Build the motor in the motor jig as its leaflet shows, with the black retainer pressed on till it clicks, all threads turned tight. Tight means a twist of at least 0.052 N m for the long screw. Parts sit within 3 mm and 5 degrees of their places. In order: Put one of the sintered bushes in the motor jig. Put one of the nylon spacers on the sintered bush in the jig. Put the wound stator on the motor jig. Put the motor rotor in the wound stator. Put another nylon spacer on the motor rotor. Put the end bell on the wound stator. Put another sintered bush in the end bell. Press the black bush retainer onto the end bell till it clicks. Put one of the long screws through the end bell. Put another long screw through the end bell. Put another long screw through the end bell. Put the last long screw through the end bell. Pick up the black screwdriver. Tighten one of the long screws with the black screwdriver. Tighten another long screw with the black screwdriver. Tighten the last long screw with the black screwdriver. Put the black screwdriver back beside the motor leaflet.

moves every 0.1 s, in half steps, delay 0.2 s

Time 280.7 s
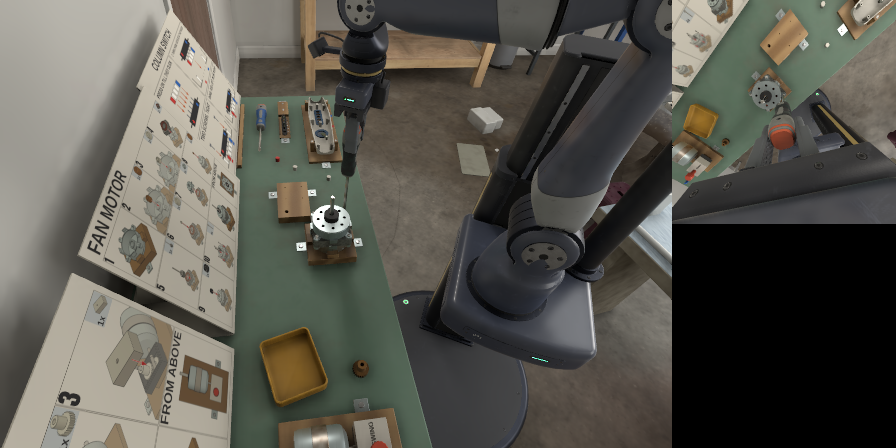C548 R513600389500600500511500599030e591526358

R497500506500382500500
R497500506500382500500
R496500504500382500500
R494498503500384500500
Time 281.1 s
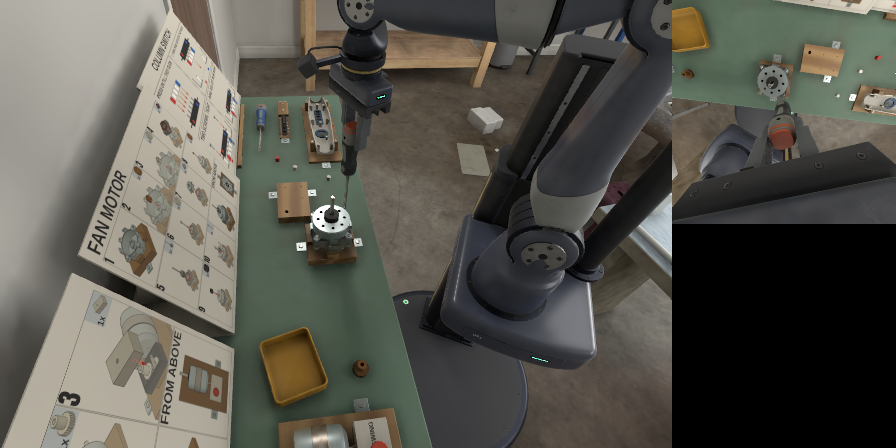C548 R513600390500600500429500570030e590526359

R493498501501384501500
R493500498501382501500
R494500497500386500500
R494500497500390500500
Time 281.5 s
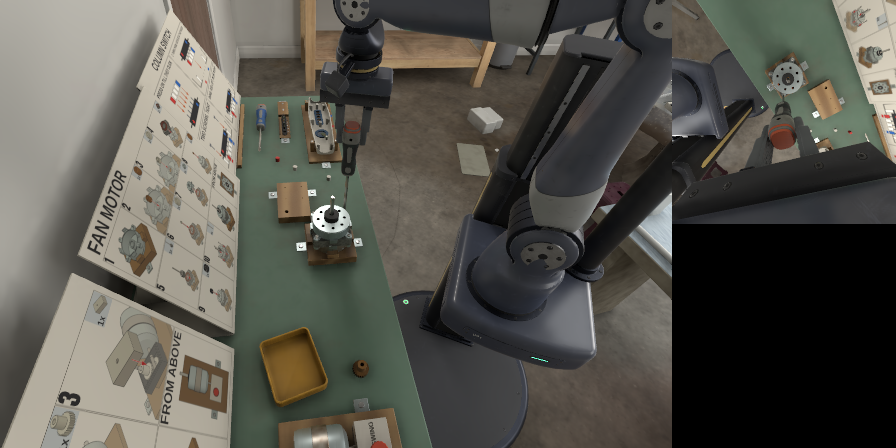C548 R511600391500600500401500489030e589527359

R496500498500414500500
R500502500500486500500
R503504500500558500500
R506504500500598500500
